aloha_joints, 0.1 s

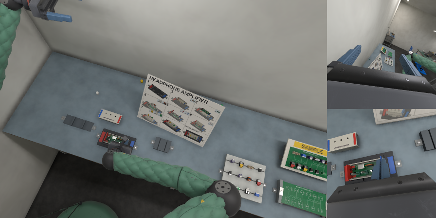R joints 78 49 -119 128 16 -71 -74, 628 -189 61, 63 -1 -78, -3 -100 -1, 2. L joints 62 20 -24 90 -79 66 -25, 894 23 660, 15 -99 -7, -98 -16 14, 110. Torso joints 794. Camera 374 -404 1230, 39 5 -92, 26 -96 5
[1.082, 0.343, -0.424, 1.567, -1.377, 1.143, -0.433, 1.00, 1.365, 0.861, -2.085, 2.230, 0.277, -1.238, -1.299, 0.02, 0.794]

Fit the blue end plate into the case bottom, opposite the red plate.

[1.082, 0.344, -0.424, 1.567, -1.377, 1.143, -0.433, 1.00, 1.360, 0.858, -2.086, 2.224, 0.273, -1.235, -1.297, 0.00, 0.794]
